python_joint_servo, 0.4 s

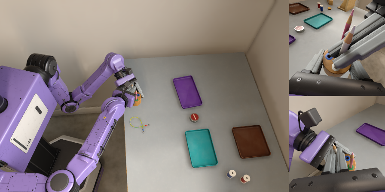R joints 92 -6 83 79 78 30 0, 444 313 183, 13 84 -53, 99 -15 1, 6. L joints 5 -5 -144 129 4 132 -101, 462 298 124, 64 -57 -52, -67 -75 -1, 64. Torso joints 691. Camera 640 -272 1178, -11 49 -86, 97 24 1
right.servo_j([1.597, -0.097, 1.454, 1.382, 1.366, 0.525, -0.001])
right.gripper.move(0.006)
left.servo_j([0.086, -0.092, -2.517, 2.256, 0.065, 2.304, -1.758])
left.gripper.move(0.064)
torso.move(0.691)

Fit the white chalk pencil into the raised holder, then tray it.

right.servo_j([1.590, -0.098, 1.448, 1.381, 1.358, 0.517, 0.004])
right.gripper.move(0.000)
left.gripper.move(0.054)
